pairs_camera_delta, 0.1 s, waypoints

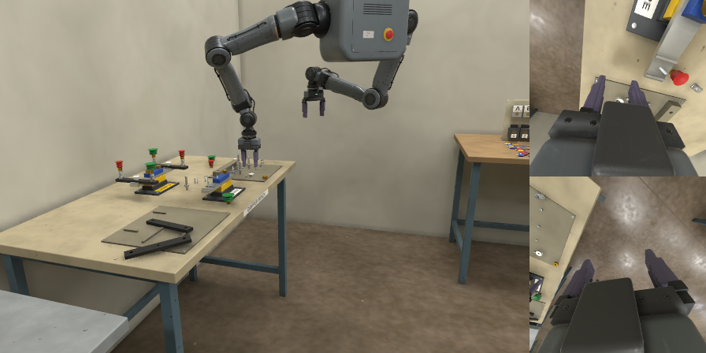R 257 -326 2079, 3 96 28, 90 -15 41, 94. L -68 -57 1826, 2 96 28, -97 -4 23, 44. Base. Camera 544, -3 -96 -28

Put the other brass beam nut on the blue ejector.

R: position x=-1 y=+1 z=+1 | L: position x=+32 y=+14 z=+34 rotation rx=-0.5 ry=-13.1 rz=-3.9 | base forward=+0 left=+0 turn_left=+0.0
